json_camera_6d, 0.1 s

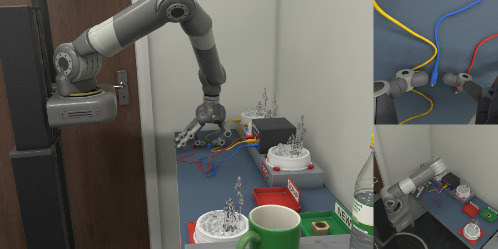R 86 80 1461, -3 93 36, -99 2 -12, 23, tips 0 -25 157, 30 122 159, 0 22 160, -30 123 158. Camera 1303, -4 -96 -28
{"arm": {"position": [0.086, 0.080, 1.461], "rotation": [0.115, 0.356, -0.927, -0.993, 0.017, -0.117], "gripper": 0.023, "thumb": [0.000, -0.025, 0.157], "index": [0.030, 0.122, 0.159], "middle": [0.000, 0.022, 0.160], "ring": [-0.030, 0.123, 0.158]}}

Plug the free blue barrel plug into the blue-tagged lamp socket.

{"arm": {"position": [0.087, 0.089, 1.464], "rotation": [0.115, 0.356, -0.927, -0.993, 0.018, -0.116], "gripper": 0.023, "thumb": [0.000, -0.025, 0.157], "index": [0.030, 0.126, 0.156], "middle": [0.000, 0.022, 0.160], "ring": [-0.030, 0.126, 0.157]}}
